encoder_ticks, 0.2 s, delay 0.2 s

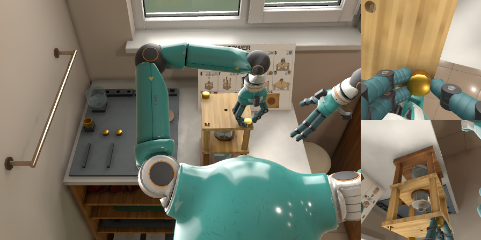R joints 61 86 -22 131 -61 76 79, 328 -171 1133, 14 53 -84, -97 24 0, 126, tips 0 -75 146, 12 74 147, -12 74 147. L joints 122 42 -82 107 -61 83 15, 334 -11 1107, -2 -1 -100, 28 -96 0, 19, tips 0 18 145, 12 -18 146, -12 -17 146. Torso joints 485. Base. Camera -471 95 1971, 67 10 -74, 11 -99 -4
2742,3030,1802,3535,1352,2912,2942,126,0,-75,146,12,74,147,-12,74,147,3433,2522,1120,3260,1351,2994,2218,19,0,18,145,12,-18,146,-12,-17,146,485,0,0,2048

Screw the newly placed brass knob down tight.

2741,3029,1801,3535,1352,2911,2942,126,0,-75,146,12,74,147,-12,74,147,3366,2500,1203,3257,1303,3068,1623,4,0,8,141,12,-10,143,-12,-9,144,486,0,0,2048
